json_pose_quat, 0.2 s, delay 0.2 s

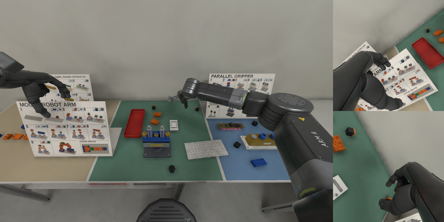R 615 -107 987, 9 -26 -96, 95 33 1, 18, tips 15 24 125, 16 70 126, 6 43 74, -10 40 66, -22 39 60. L 360 360 1217, 0 0 -100, -100 0 0, 76, tips 15 -1 124, 24 -92 125, 6 -92 125, -10 -40 66, -22 -39 59. Base. Head 0 45. Camera 72 2 1471, 71 0 -71, 0 -100 0
{"right": {"position": [0.615, -0.107, 0.987], "rotation": [0.114, 0.576, 0.806, -0.078], "gripper": 0.018, "thumb": [0.015, 0.024, 0.125], "index": [0.016, 0.070, 0.126], "middle": [0.006, 0.043, 0.074], "ring": [-0.010, 0.040, 0.066], "little": [-0.022, 0.039, 0.060]}, "left": {"position": [0.360, 0.360, 1.217], "rotation": [0.000, -0.706, 0.708, -0.001], "gripper": 0.076, "thumb": [0.015, -0.001, 0.124], "index": [0.024, -0.092, 0.125], "middle": [0.006, -0.092, 0.125], "ring": [-0.010, -0.040, 0.066], "little": [-0.022, -0.039, 0.059]}, "base": [0.000, 0.000, 0.000], "head": [0.001, 0.784]}

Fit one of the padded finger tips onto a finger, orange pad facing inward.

{"right": {"position": [0.621, -0.107, 0.983], "rotation": [0.113, 0.576, 0.806, -0.079], "index": [0.016, 0.069, 0.126], "middle": [0.006, 0.044, 0.074], "little": [-0.021, 0.039, 0.060]}, "left": {"position": [0.367, 0.360, 1.214], "rotation": [-0.002, -0.706, 0.708, 0.000], "thumb": [0.015, 0.000, 0.124], "index": [0.024, -0.093, 0.125], "ring": [-0.010, -0.040, 0.065], "little": [-0.021, -0.039, 0.059]}, "head": [0.000, 0.784]}
